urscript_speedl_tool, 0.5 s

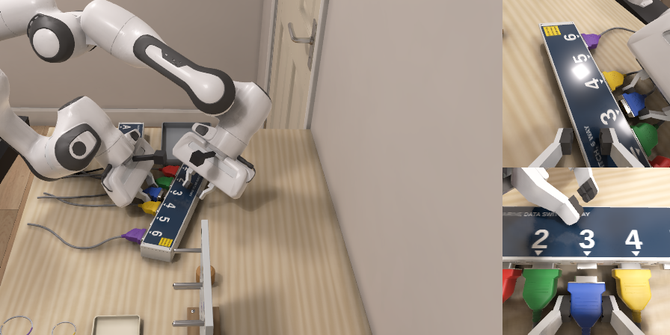R -184 968 1196, 62 77 -13, -20 0 -98, 30. L -72 938 1181, -53 69 -49, -79 -20 58, 30. Camera 992, 4 59 81, 100 -7 0

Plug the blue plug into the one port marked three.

speedl(in_tool([0.010, 0.001, 0.008, 0.01, 0.00, -0.01]), a=5) # right
rq_move(255) # right
speedl(in_tool([-0.008, 0.001, 0.010, 0.00, 0.00, 0.00]), a=5) # left
rq_move(160) # left
